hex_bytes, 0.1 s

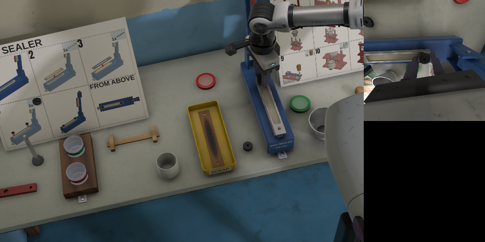R 87 1289 1094, -1 100 1, -37 -1 93, 32. Camera 1384, -8 80 59, 99 10 0

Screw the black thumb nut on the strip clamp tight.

8008008007FF807559B49
